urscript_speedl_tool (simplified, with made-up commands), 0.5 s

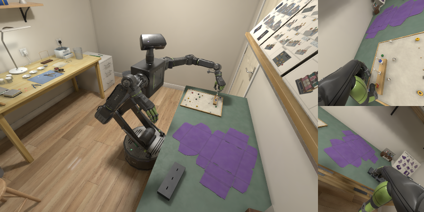R -30 585 682, 0 100 0, 89 0 -45, 96, tips 15 -12 123, 21 106 124, 4 106 125, -13 107 122, -28 104 102. L 600 741 1267, 1 100 0, -32 0 95, 12, tips 18 -28 107, 17 -66 108, 7 -44 74, -10 -40 66, -22 -39 58. Base. Camera 835, 4 60 80, 100 -6 0

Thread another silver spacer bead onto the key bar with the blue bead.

right: speedl(in_tool([0.000, -0.001, 0.000, 0.00, 0.00, 0.00]), a=5)
right: rq_move(0)
right: set_thumb([0.000, 0.000, 0.000])
right: set_index([0.000, 0.000, 0.000])
right: set_middle([0.000, 0.000, 0.000])
right: set_ring([0.000, 0.000, 0.000])
right: set_little([0.000, 0.000, 0.000])
left: speedl(in_tool([0.214, 0.024, 0.024, 0.00, 0.00, 0.46]), a=5)
left: rq_move(224)
left: set_thumb([0.000, 0.000, 0.000])
left: set_index([0.000, 0.000, 0.000])
left: set_middle([0.000, 0.000, 0.000])
left: set_ring([0.000, 0.000, 0.000])
left: set_little([0.000, 0.000, 0.002])
set_base([0.000, 0.000, 0.000])
